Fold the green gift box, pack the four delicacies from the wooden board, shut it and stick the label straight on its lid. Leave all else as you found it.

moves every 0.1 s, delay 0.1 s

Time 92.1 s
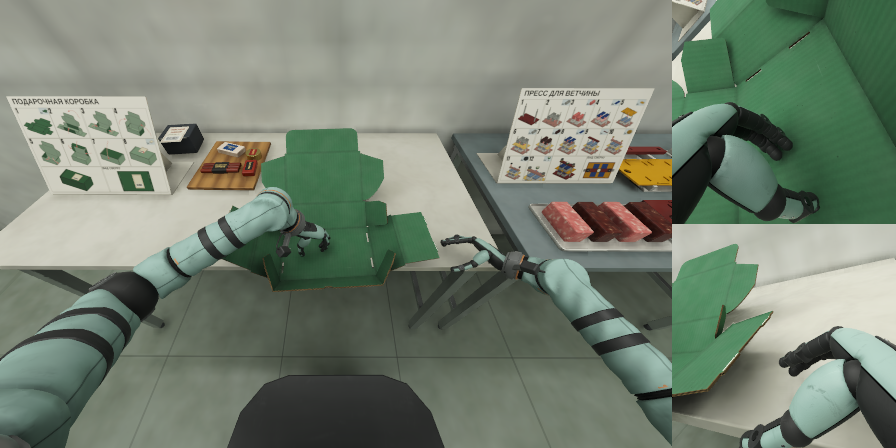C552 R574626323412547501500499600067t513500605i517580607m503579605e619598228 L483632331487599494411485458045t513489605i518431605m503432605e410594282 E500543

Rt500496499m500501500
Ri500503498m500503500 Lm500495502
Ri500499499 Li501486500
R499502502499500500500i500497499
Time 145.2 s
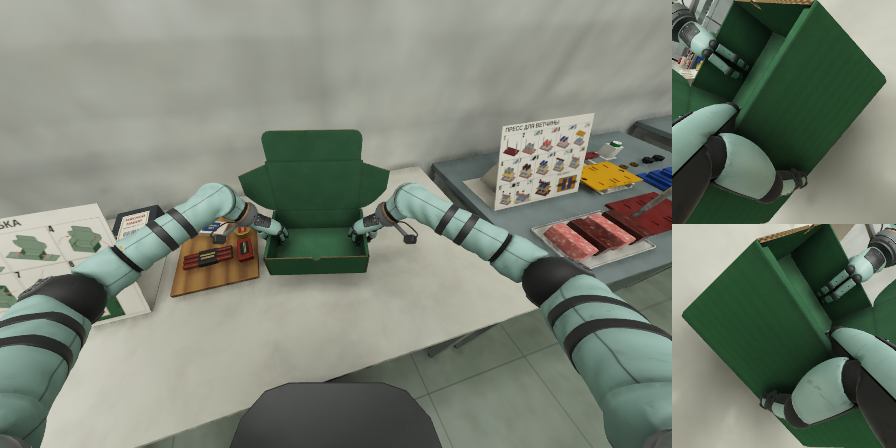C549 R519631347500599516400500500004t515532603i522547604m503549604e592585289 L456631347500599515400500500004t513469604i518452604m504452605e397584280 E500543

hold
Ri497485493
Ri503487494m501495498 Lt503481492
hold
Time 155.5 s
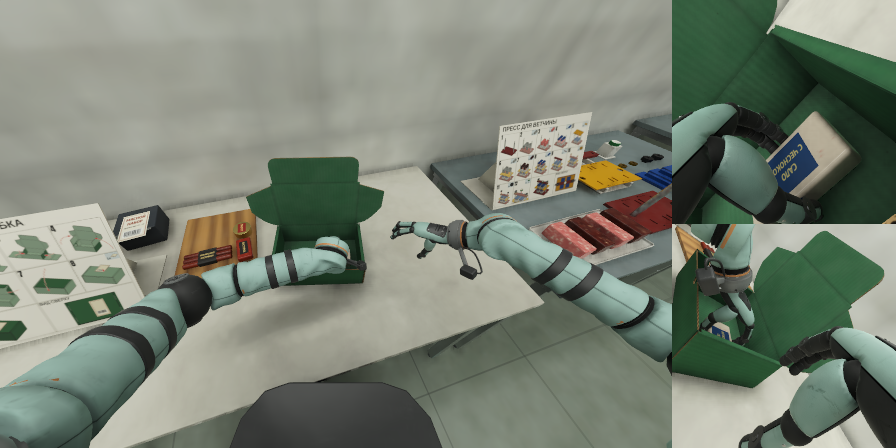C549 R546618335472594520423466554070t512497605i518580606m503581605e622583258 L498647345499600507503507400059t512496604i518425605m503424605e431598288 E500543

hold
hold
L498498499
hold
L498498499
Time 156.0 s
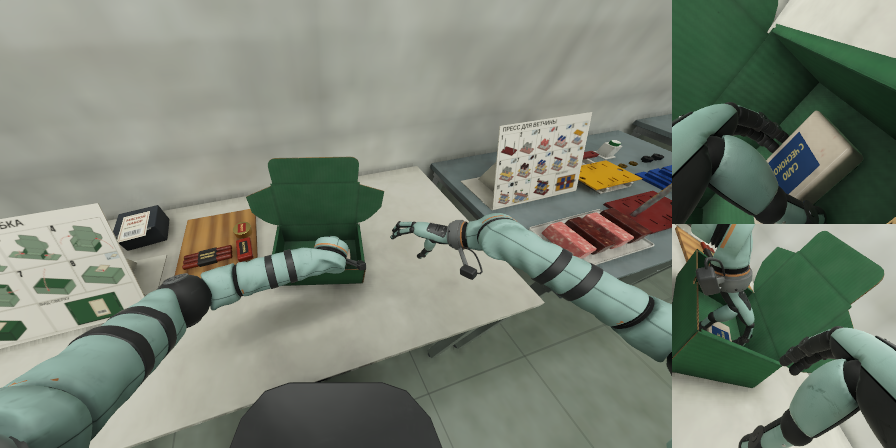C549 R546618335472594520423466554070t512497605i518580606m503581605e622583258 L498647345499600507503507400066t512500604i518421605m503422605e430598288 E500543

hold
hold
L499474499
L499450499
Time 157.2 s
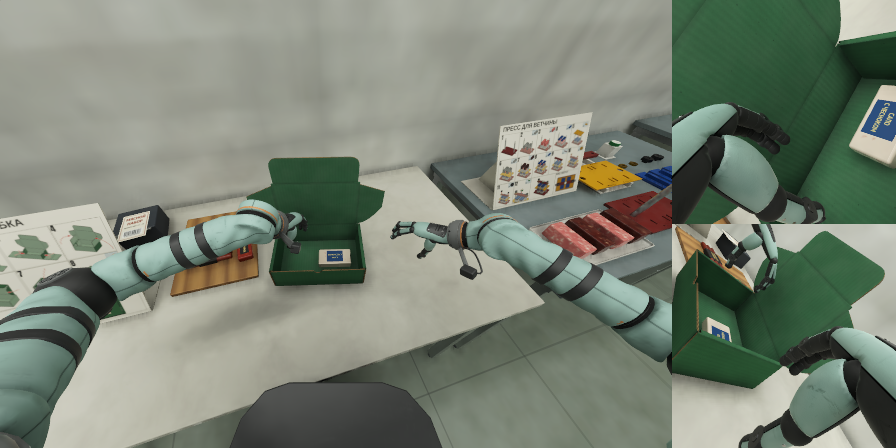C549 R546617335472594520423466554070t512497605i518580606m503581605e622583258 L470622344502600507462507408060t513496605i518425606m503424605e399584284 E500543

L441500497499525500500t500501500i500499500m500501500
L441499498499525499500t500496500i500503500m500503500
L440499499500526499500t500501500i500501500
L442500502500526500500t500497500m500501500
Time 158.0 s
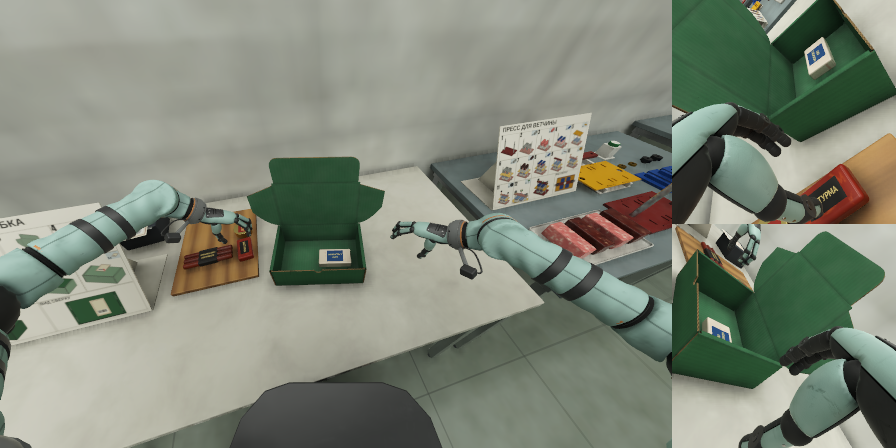C549 R546617335472594520423466554070t512497605i518580606m503581605e623583258 L428626349507600502408507462054t513493605i518427606m503427605e381572271 E500543

L501520499
hold
hold
hold
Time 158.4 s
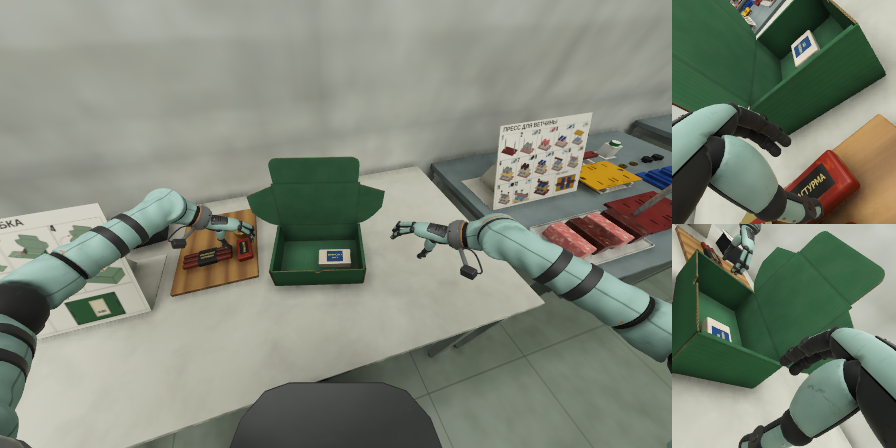C549 R546617335472594520423466554070t512497605i518580606m503581605e622583258 L428633349507600502407507465054t513494605i518427606m503427605e384578273 E500543

hold
hold
hold
L501498499
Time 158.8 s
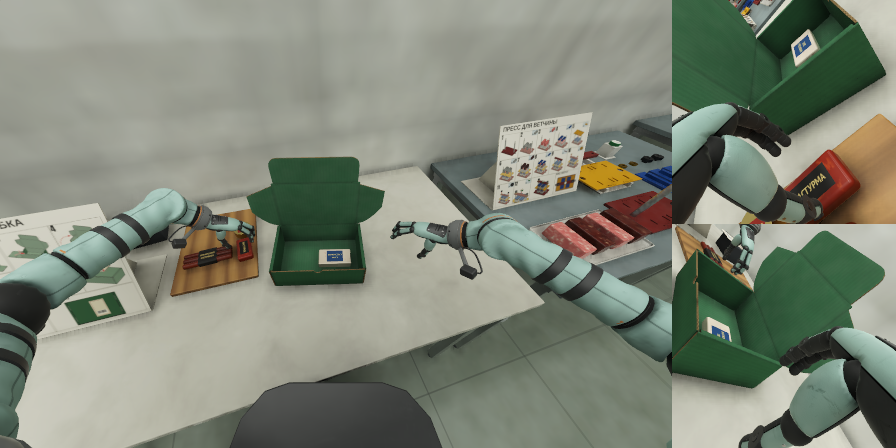C549 R546618335472594520423466554070t512497605i518580606m503581605e622583258 L428634349506600502407507465054t513494605i518427606m503427605e384578273 E500543

hold
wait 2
L500506503
L500514505
L500516504
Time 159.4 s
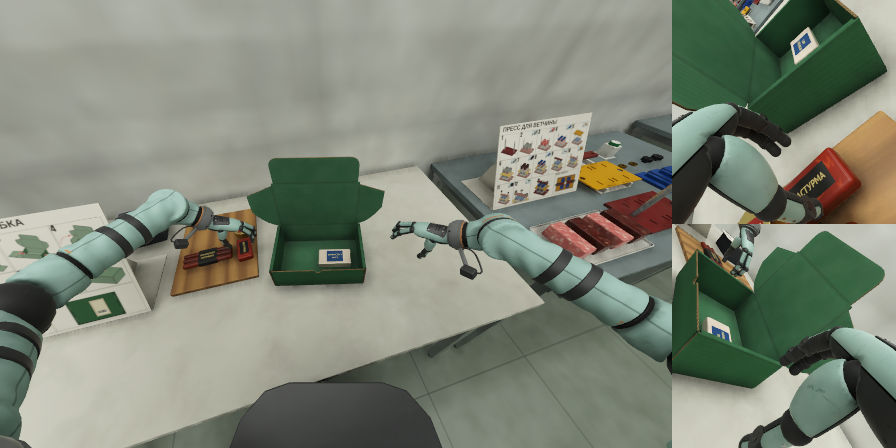C549 R546617335472594520423466554070t512497605i518580606m503581605e622583258 L428636350506600502407507465054t513494605i518427606m503427605e385578274 E500543

L500514501t500498500i500501500m500503500
L500512499t500493500i500507500m500508500
L500509498t500499500i499500500m500501500
L500507498t500495500i500502500m500501500
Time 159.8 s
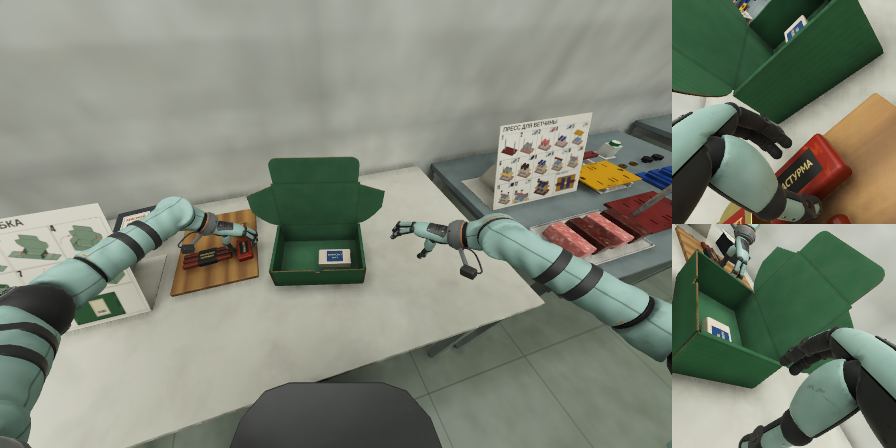C549 R546617335472594520423466554070t512497605i518580606m503581605e622583258 L428642351507600502407507465047t513490605i518431606m503432606e389582275 E500543

L500505499t500490499i500505499m500503499
Lt501488498i500508499m500505499
Lt501490498i500508499m500506499
Lt501490498
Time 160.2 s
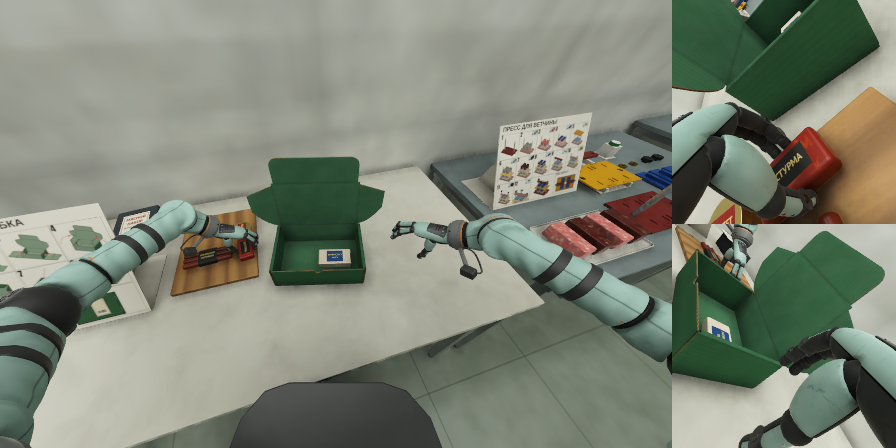C549 R546617335472594520423466554070t512497605i518580606m503581605e622583258 L428644351506600502407507465041t513486604i518433605m503432605e390584276 E500543

Lt500490499
hold
hold
L500499498
hold
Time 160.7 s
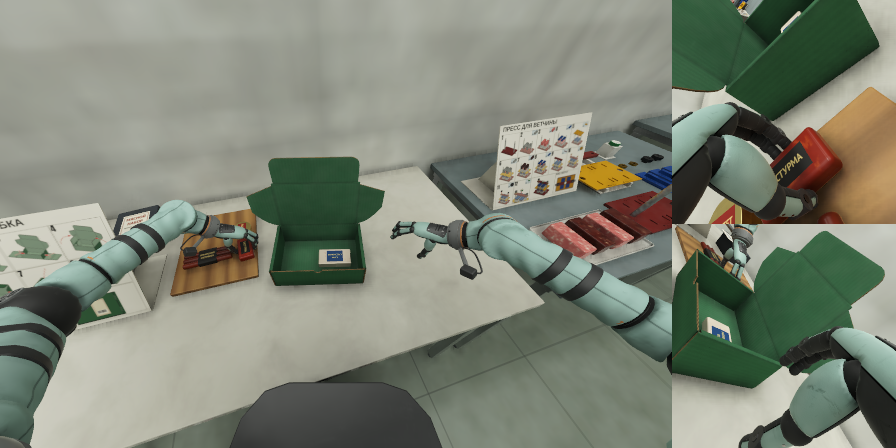C549 R546617335472594520423466554070t512497605i518580606m503581605e622583258 L428644351506600502407507465041t513487604i518433605m503433605e390584275 E500543

hold
hold
L499487499
L499473499
L500456498
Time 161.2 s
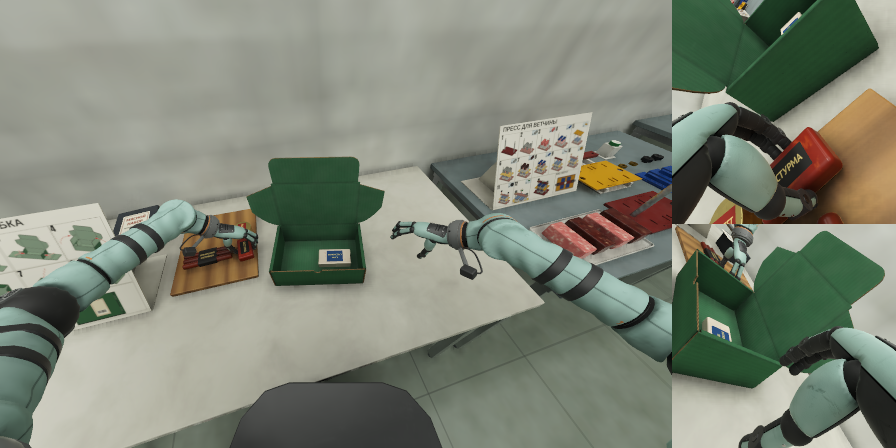C549 R546617335472594520423466554070t512497605i518580606m503581605e622583258 L428643351506600502407507465041t513487604i518433605m503433605e389583275 E500543

L502445495500497500500
L510453483500483500500
L521469472500470500500
L536484478500466500500
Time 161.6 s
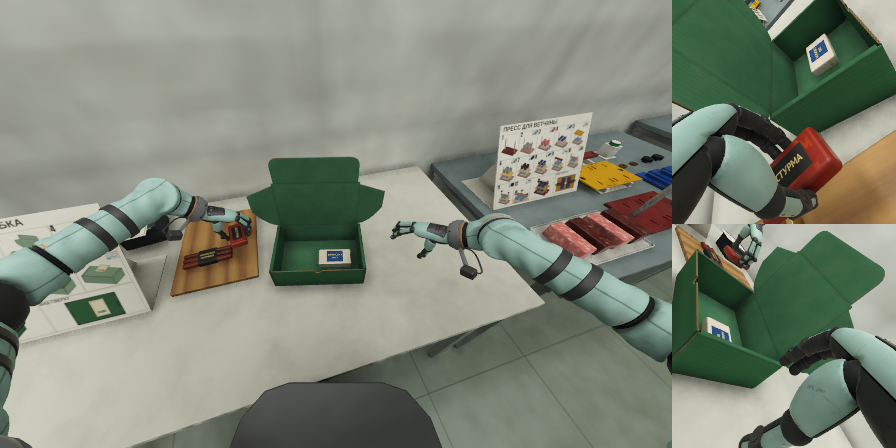C549 R546618334472594519423466554070t512497605i518580606m503581605e622583257 L429624348505600503411506454041t513487604i518433605m503433605e380572270 E500543

L548494490500466499500
L557498499500464499500e521525521
L561499503500460499500e537541531
L560500505501459499500
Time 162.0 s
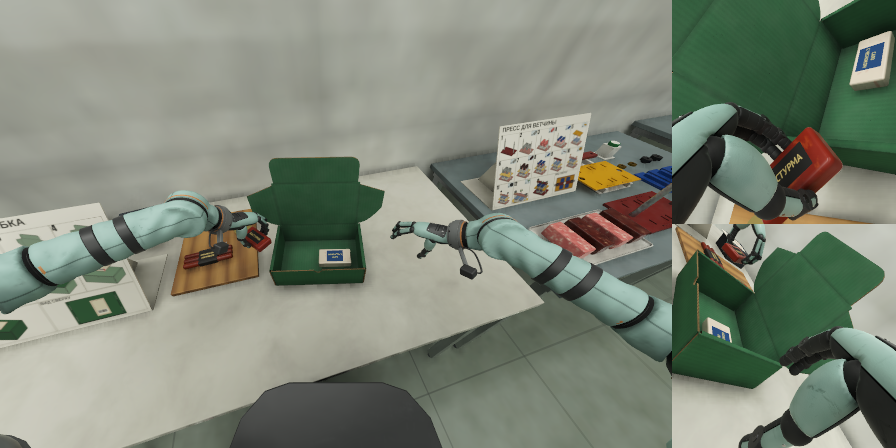C548 R546617335472594520423466554070t512497605i518580606m503581605e622583258 L449620343502600505446505416041t513487604i518433605m503433605e380571272 E500543

L559502504501460500500
L546515501501469500500
L524534500501484500500
L507547499501494500500
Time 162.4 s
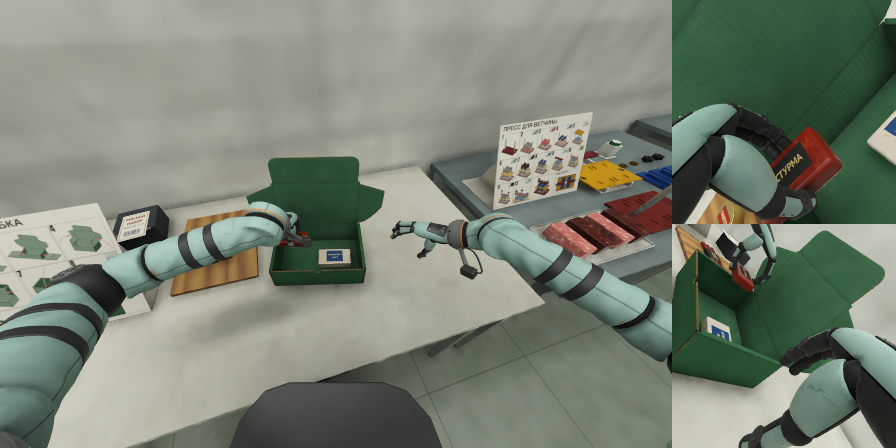C549 R546617335472594520423466554070t512497605i518580606m503581605e622583258 L472623344500600506498506400041t513487604i518433605m503433605e403586286 E500543

L499550498t501490499
L497541498t500495500i500503500m500502500e506513493
L498525499t500501500i500499500m500499500
L499512499
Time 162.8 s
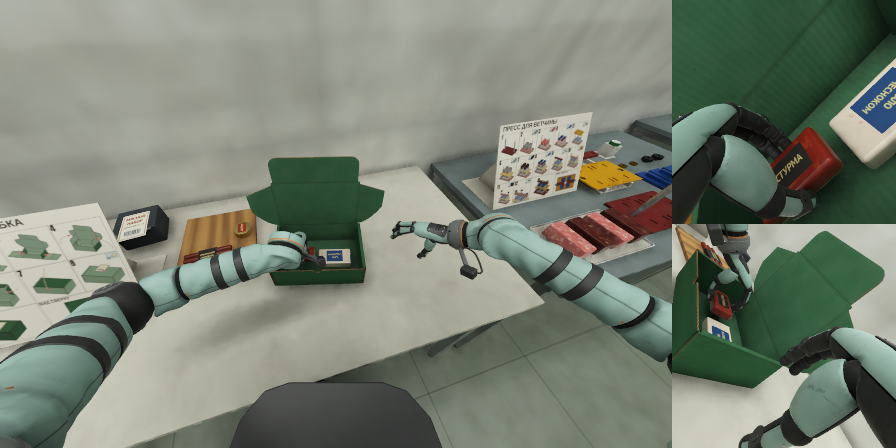C549 R546617335472594520423466554070t512497605i518580606m503581605e622583258 L474641344500600507504507400041t513487605i518433605m503433605e409595283 E500543

L499506499t500501500i500498500m500498500
L499503499t500502500i500498500m500498500
Lt500503500i500497500m500497500
Lt500506500i500495500m500495500
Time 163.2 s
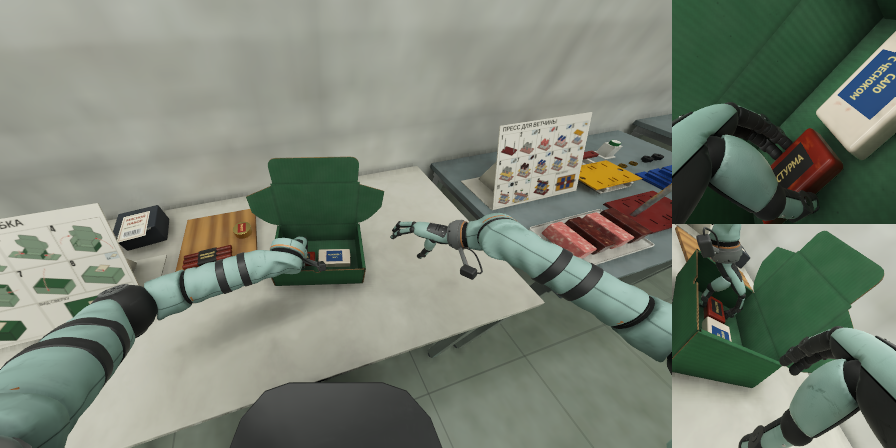C549 R546617335472594520423466554070t512497605i518580606m503581605e622583258 L474647345500600507503507400045t512489605i518431605m503431605e409596282 E500543

Lm500496500
L499499499
hold
hold
L498499499
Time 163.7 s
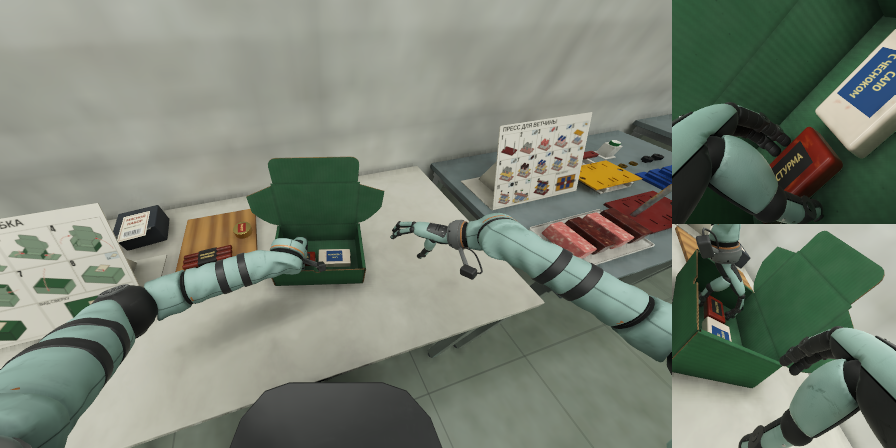C549 R546617335472594520423466554070t512497605i518580606m503581605e622583258 L474647344500600507503507400056t512495605i518427605m503426605e409596282 E500543

hold
hold
L500495499
L500474499
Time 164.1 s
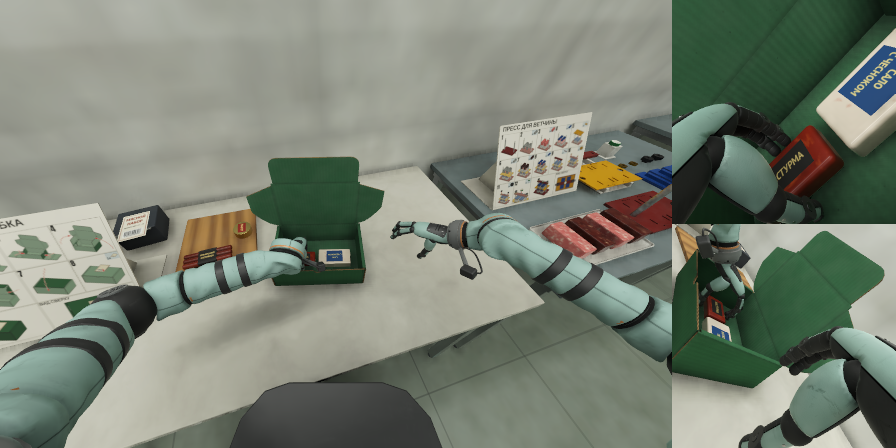C549 R546617335472594520423466554070t512497605i518580606m503581605e622583258 L474647344500600507503507400056t512495605i518426605m503426605e409596282 E500543

L499453499e494483509
L496444499e492478511
L490447499500499501500t500502500i500498500m500498500e490479509
L472465497499497501500
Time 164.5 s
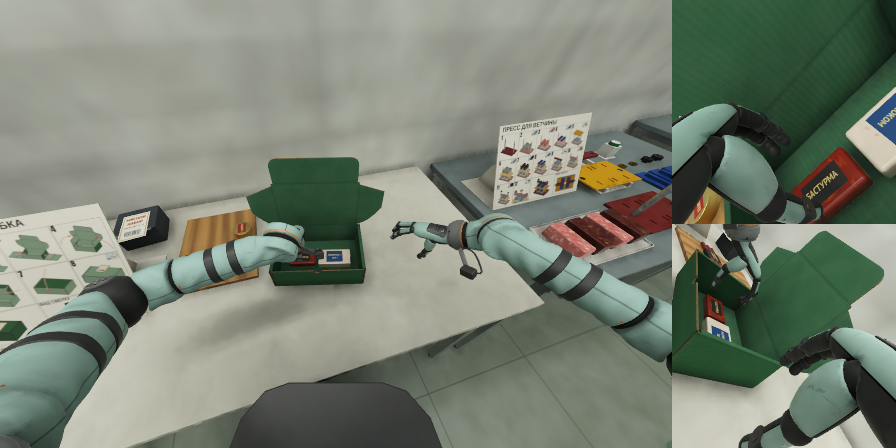C549 R546618335472594520423466554070t512497605i518580606m503581605e622583258 L474634345500600507504507400056t512495605i518426605m503426605e406590285 E500543

L454484497499495500500t500503500i500498500m500498500
L444494497500494500500
L442498496500494500500t500503500i500498500m500498500
L443499496500494500500
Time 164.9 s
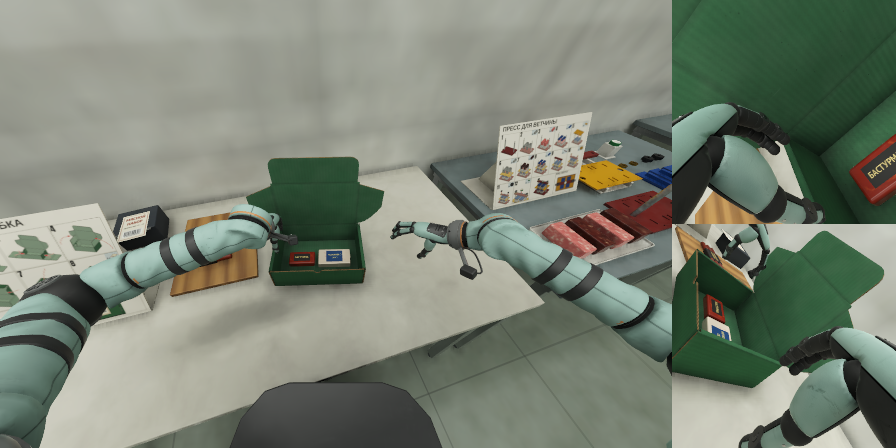C549 R546618335472594520423466554070t512497605i518580606m503581605e622583258 L456622344499600507510507401061t512497605i518424605m503424605e393584279 E500543

L444499496500494500500t500502500i500497500m500497500e469481473
L444499497500494501500e472479474
L443499498500493501500t500501500
L443499499500493500500
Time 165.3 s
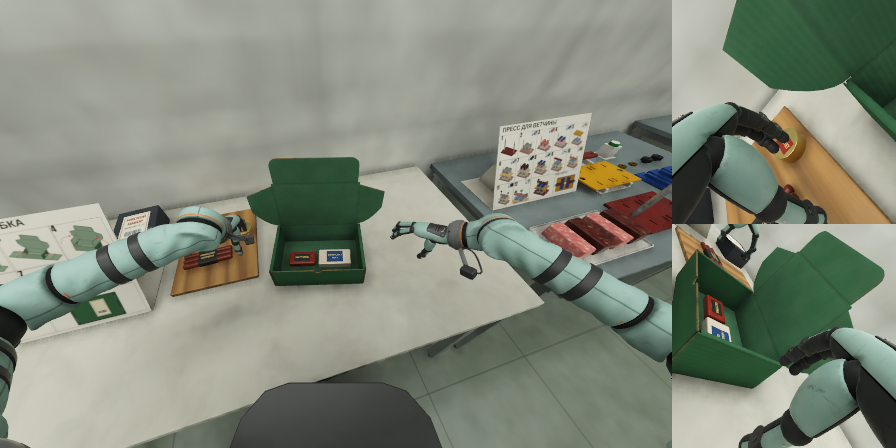C548 R546618335472594520423466554070t512497605i518580606m503581605e622583258 L431622343499600507519507402066t512500605i518421605m503422605e379576267 E500543

L445500500500494500500
L450507500500495500500
L459515501500495500500
L476524500
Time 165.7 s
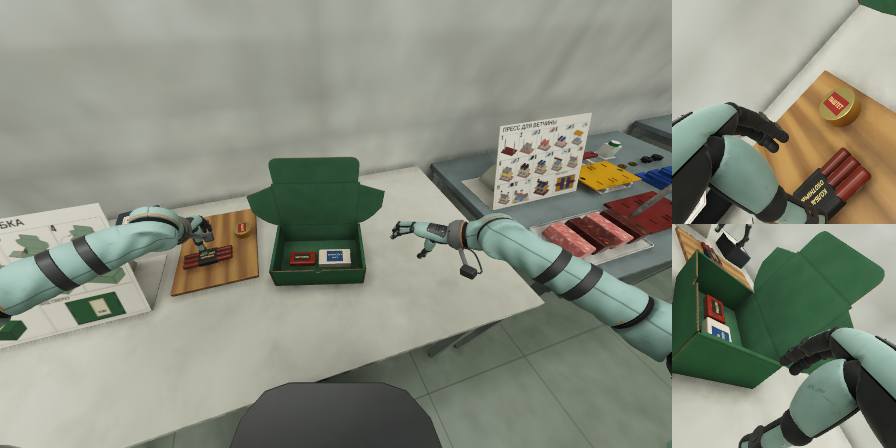C549 R546617335472594520423466554070t512497605i518580606m503581605e622583258 L408623343499600506528506404067t512500605i518421605m503421605e372569257 E500543

L492529499
L500519499
L501505499
hold
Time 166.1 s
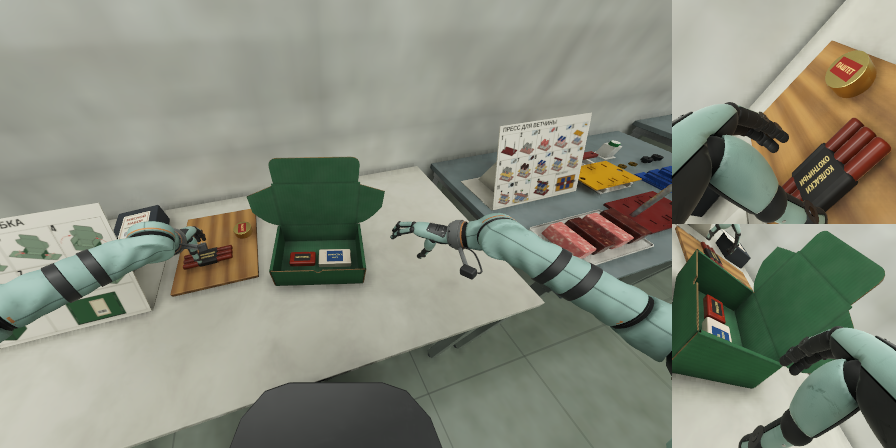C549 R546618335472594520423466554070t512497605i518580606m503581605e622583258 L401634343498600506530506405067t512500605i518421605m503421605e372573255 E500543

hold
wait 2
L501498500
L502498500
hold
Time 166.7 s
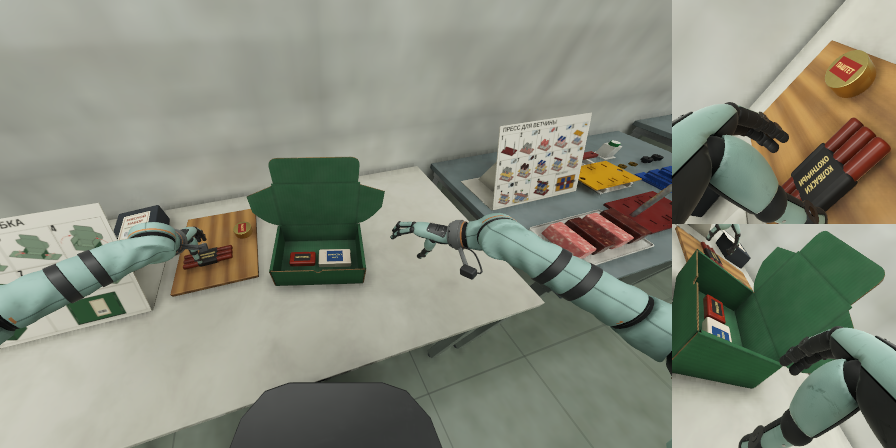C549 R546618335472594520423466554070t512497605i518580606m503581605e622583258 L401634343498600506530507405067t512500605i518421605m503421605e372573255 E500543

hold
hold
L500506500500499500500
L499514500
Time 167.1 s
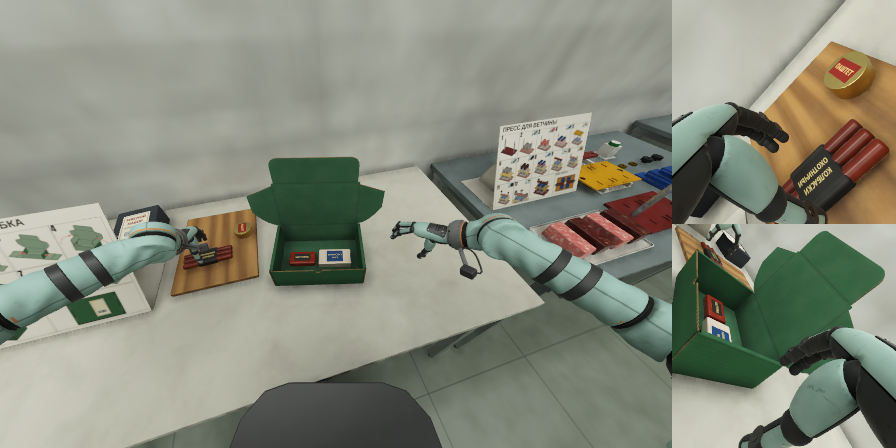C549 R546617335472594520423466554070t512497605i518580606m503581605e622583258 L401634343498600506530507405067t512500605i518421605m503421605e372574255 E500543

L499516501
L500515501500499500500t500498500i500503500m500503500
L500513500t500493500i500509500m500508500
L500510499t500489500i500512500m500512500
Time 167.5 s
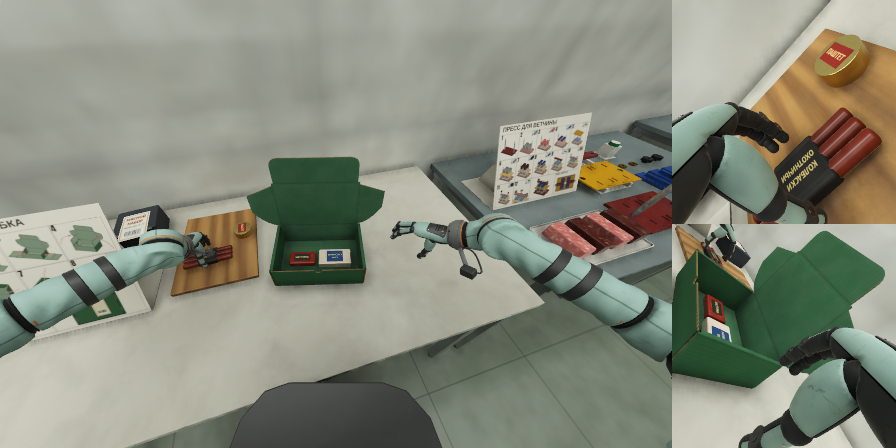C549 R546618335472594520423466554070t512497605i518580606m503581605e622583258 L401642344498600506532506405064t512499605i518423605m503423605e374578256 E500543

L500507498t500489500i500505500m500505500
L500505498t500501500i499500500m500499500
L500502499t501499500i499501500m500499500
Lt501496500i500505500m501501500
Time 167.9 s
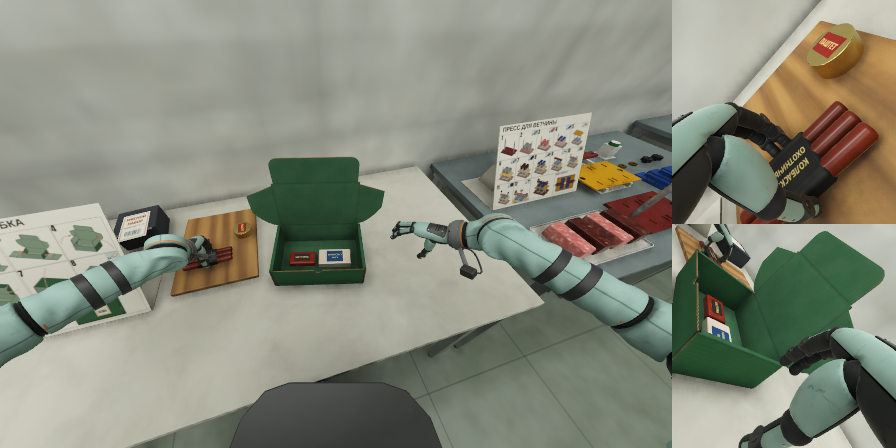C549 R546618335472594520423466554070t512497605i518580606m503581605e622583258 L401645344498600506532506405052t512493605i518429605m503428605e375581256 E500543

Lt501490499i500508499m501505499
Lt501490499i500508499
L500496499t500489499i500508499m500505499e500497502
L500488499t500489499i500508500m500505500e497492502
L501476499e495487501
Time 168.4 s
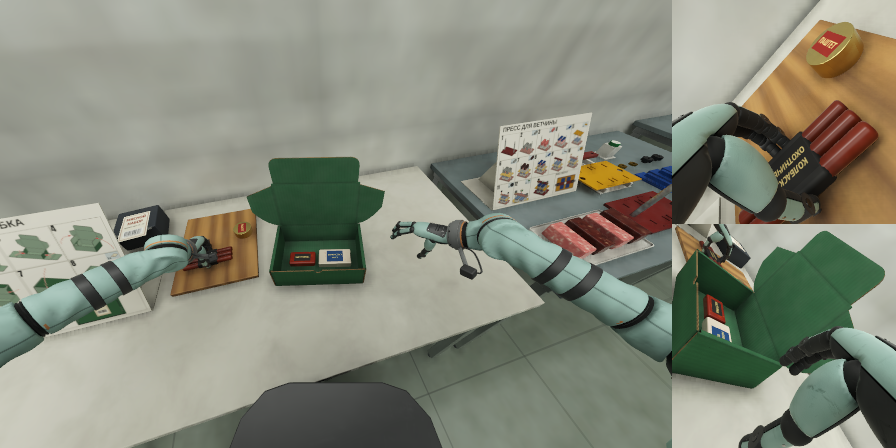C549 R546618335472594520423466554070t512497605i518580606m503581605e622583258 L401645344498600506532506405047t513491605i518432605m504431605e375580256 E500543

L501460499e492478501
L504447499e492472502
L520454497500502500500e497481506
L538465496500503500500e504494513
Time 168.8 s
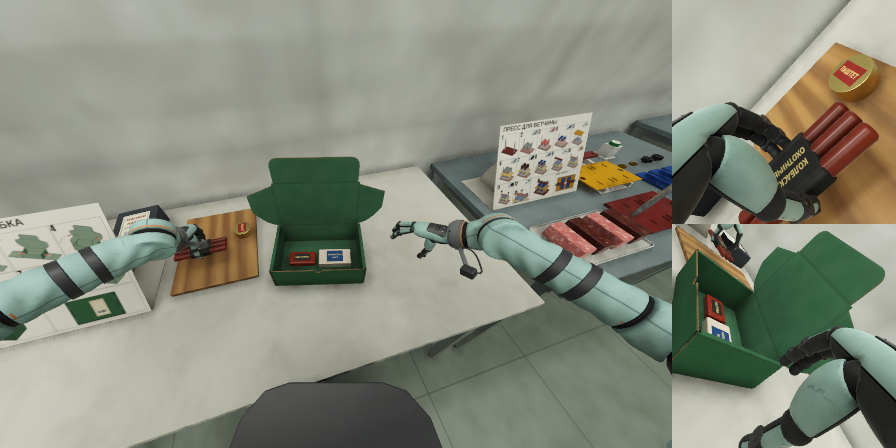C549 R546617335472594520423466554070t512497605i518580606m503581605e622583258 L402630344498600506532506405046t512491605i518433606m504432605e372571256 E500543

L551480496500504500500e511507520
L557490497500505500500e517515525
L559495499500506500500e522519529
L559496500500506500500
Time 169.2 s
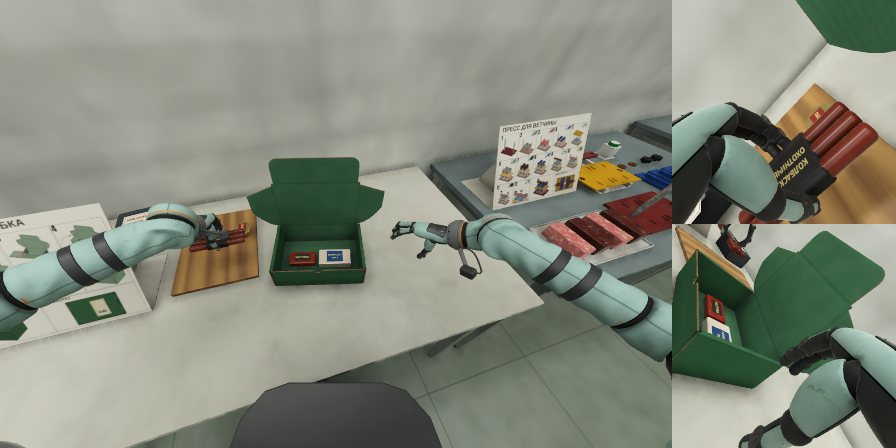C548 R546618335472594520423466554070t512497605i518580606m503581605e622583258 L422620343498600507526507404046t512491605i518433606m504432605e376573264 E500543

L559497500500505500500
L559497501500505499500
L559498501500506499500
L559499501500506500500t502489499
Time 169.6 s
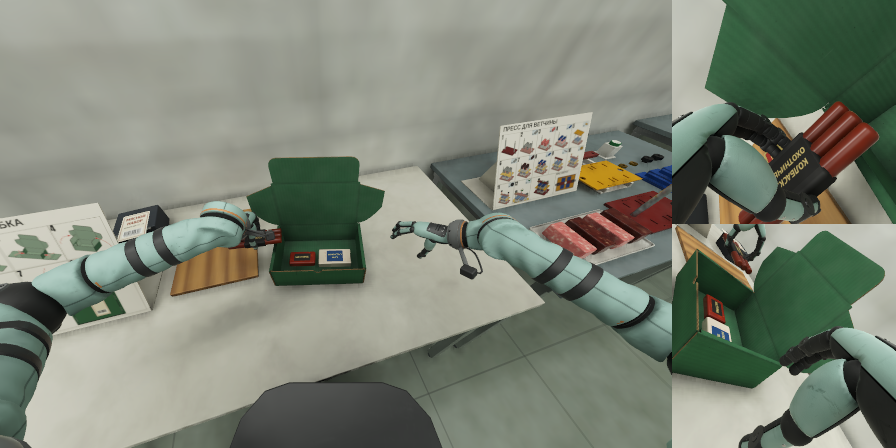C549 R546617335472594520423466554070t512497605i518580606m503581605e622583258 L448619343499600507518507402046t512491605i518433606m504432605e389581277 E500543

L559499502500505500500
L558498502500505499500e544506524
L558498501500506499500e545503522
L556500501501506500500e545503518
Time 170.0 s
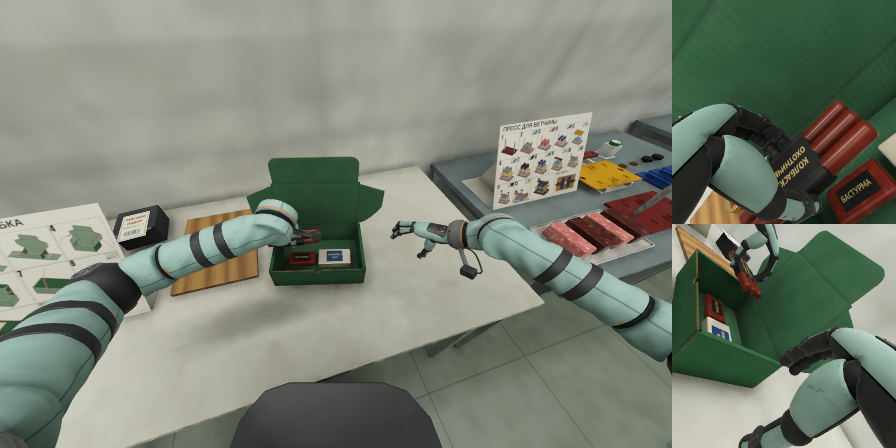C549 R546618335472594520423466554070t512497605i518580606m503581605e622583258 L474620344499600506510506401046t514491605i518433606m504432605e408586289 E500543

L543514500501504500500e537507509
L529528500500503499500e525511501
L514539500e513514495
L502542499501500499500t500492499i499506499m500503499e505514492
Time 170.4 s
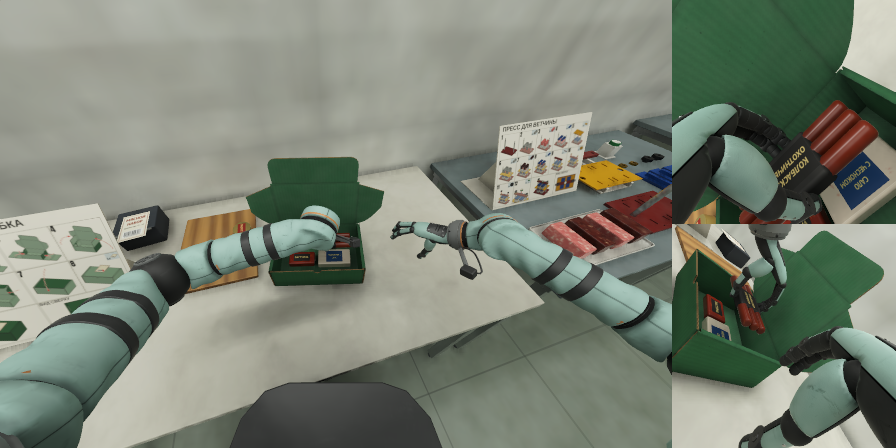C549 R546618335472594520423466554070t512497605i518580606m503581605e622583258 L492624345499600506504506400046t514490605i518433606m504432605e424589293 E500543

L497531499t500497500i500502500m500501500
L497516499t500501500i500499500m500499500
L498508498t500501500i500498500m500498500
L498505499t500501500i500498500m500498500
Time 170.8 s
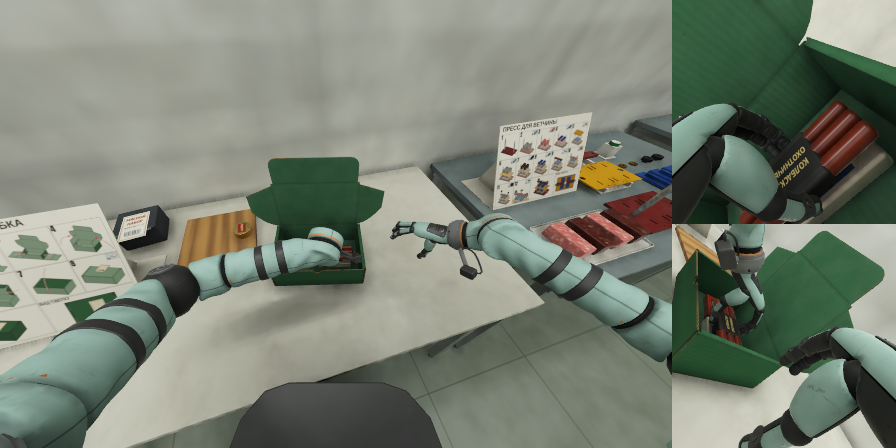C549 R546618335472594520423466554070t512497605i518580606m503581605e622583258 L495640345500600507504507400048t514492605i518432606m504431605e426594291 E500543

Lt500502500i500498500m500497500
L499499499t500505500i500494500m500495500
Lt500507500i500493500m500493500
Lt499504500m500495500
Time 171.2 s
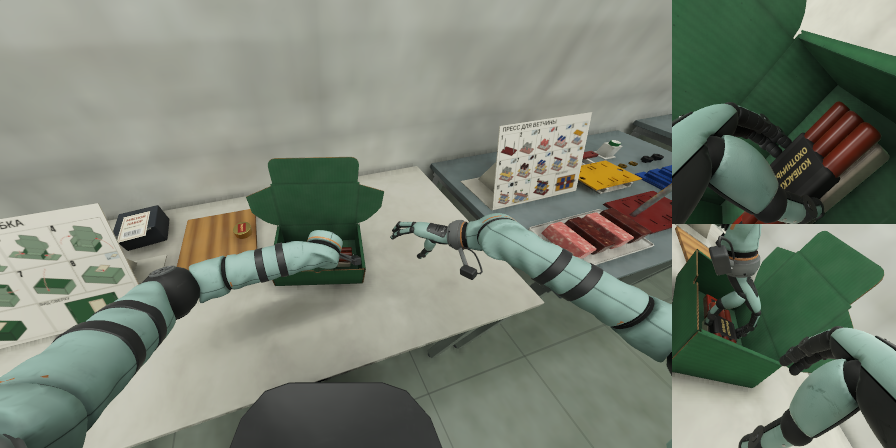C549 R546618335472594520423466554070t512497605i518580606m503581605e622583258 L495642345500600507504507400054t514495605i518428606m504428605e426594290 E500543

hold
hold
L498499499
hold
hold
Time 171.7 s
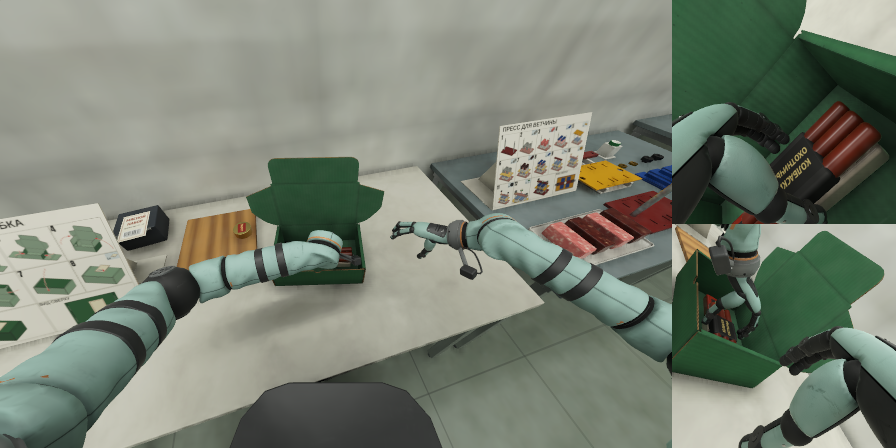C549 R546618335472594520423466554070t512497605i518580606m503581605e622583258 L495642345500600507504507400063t513499605i518423606m504423605e426594290 E500543

hold
L499473499
L496450499500501500500i500499500m500499500e493484509
L484451498500503500500e481481507
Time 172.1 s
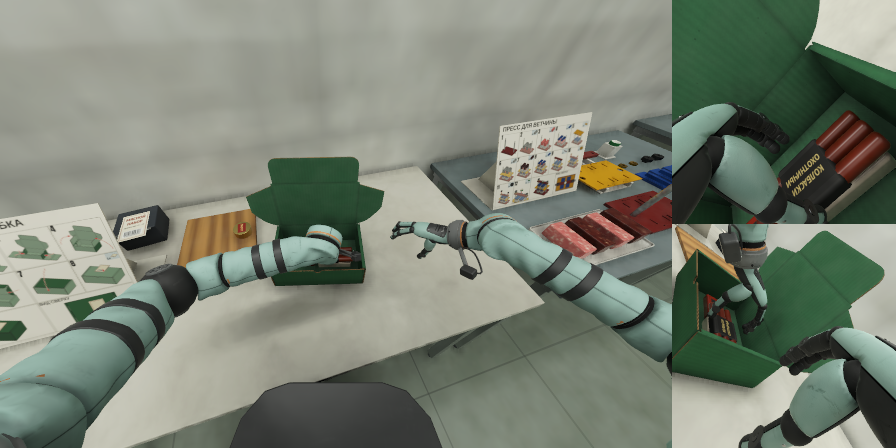C549 R546618335472594520423466554070t512497605i518580606m503581605e622583258 L494634345500600507503507400063t513499605i518423606m504423605e425593291 E500543

L469463497500505500500t500501500i500499500m500499500e467482501
L454479497500508500500m500499500
L444492497499510500500t500502500i500498500m500498500
L440498496499511500500
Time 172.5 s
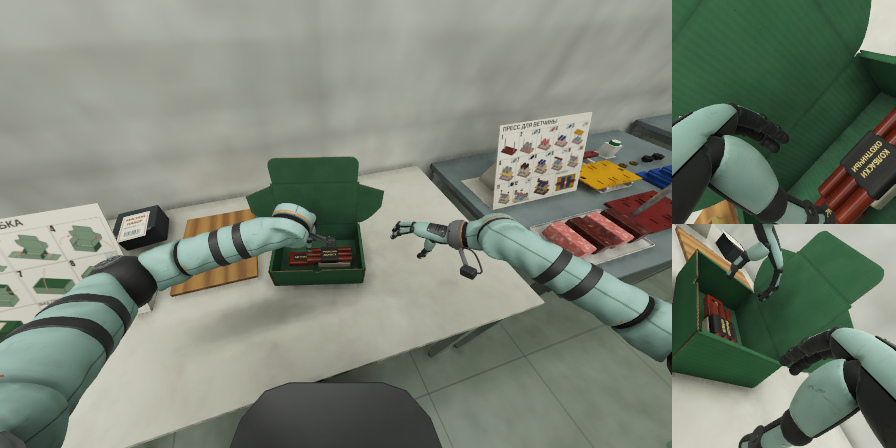C549 R546617335472594520423466554070t512497605i518580606m503581605e622583258 L479621345501600507494507400065t513500605i518422606m504422605e411586290 E500543

L440499496500511500500t500502500i500498500m500498500
L440499496500510501500
L441499496500510501500t500501500i500498500m500498500
L441498497500511500500t500501500
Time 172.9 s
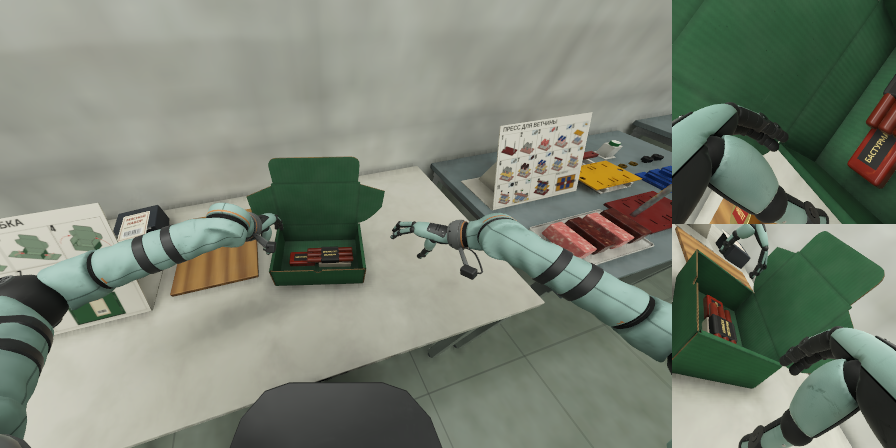C549 R546617335472594520423466554070t512497605i518580606m503581605e622583258 L454622343501600507478507403070t513502604i518420606m504420605e388578277 E500543

L442499499500511500500t500501500
L445499509499511500500t500501500m500499500
L451499522499510500500
L466499538501509500500
